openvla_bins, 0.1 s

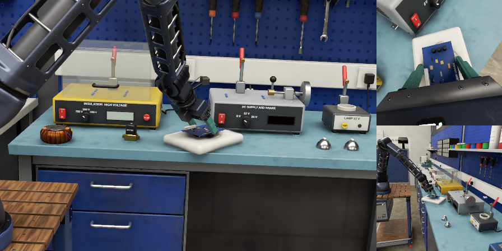R 47 4 1655, 41 62 67, 73 21 -65, 79. Camera 483, 5 -97 -26

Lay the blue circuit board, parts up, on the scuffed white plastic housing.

128 129 128 128 128 128 171
